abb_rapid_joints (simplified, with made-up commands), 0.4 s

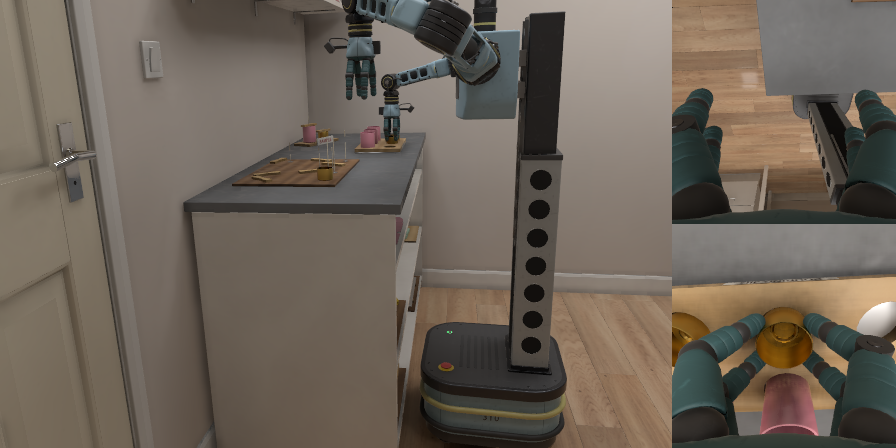R joints 86 84 -99 67 -85 77 73, 404 -619 866, 0 0 -100, 0 100 0, 30, tips 19 -22 131, 19 23 131, -19 23 131, -19 -23 131. L joints 144 75 -117 124 -65 104 -41, 350 289 1095, 0 0 -100, 0 -100 0, 112, tips 19 66 131, 19 -66 131, -19 -66 131, -19 66 131. Torso joints 673. Base. Camera 67 1744 1171, 23 -93 -27, -97 -23 -4
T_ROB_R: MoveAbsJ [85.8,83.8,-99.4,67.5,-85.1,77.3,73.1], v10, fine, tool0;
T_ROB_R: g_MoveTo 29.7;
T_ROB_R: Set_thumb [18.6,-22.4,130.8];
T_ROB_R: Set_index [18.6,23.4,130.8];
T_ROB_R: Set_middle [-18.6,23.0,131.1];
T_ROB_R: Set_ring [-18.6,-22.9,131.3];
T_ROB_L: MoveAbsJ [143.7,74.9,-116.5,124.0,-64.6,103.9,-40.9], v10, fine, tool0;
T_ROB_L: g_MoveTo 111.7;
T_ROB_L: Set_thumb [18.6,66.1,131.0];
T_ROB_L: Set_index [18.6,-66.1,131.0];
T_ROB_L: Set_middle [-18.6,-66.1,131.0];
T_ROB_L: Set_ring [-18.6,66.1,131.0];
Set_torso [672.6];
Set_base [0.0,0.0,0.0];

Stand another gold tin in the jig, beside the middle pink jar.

T_ROB_R: MoveAbsJ [84.8,83.6,-99.8,67.1,-84.7,76.1,73.0], v20, fine, tool0;
T_ROB_R: g_MoveTo 29.8;
T_ROB_R: Set_thumb [18.6,-23.0,130.9];
T_ROB_R: Set_index [18.6,24.9,130.8];
T_ROB_R: Set_middle [-18.6,23.5,131.1];
T_ROB_R: Set_ring [-18.6,-23.4,131.3];
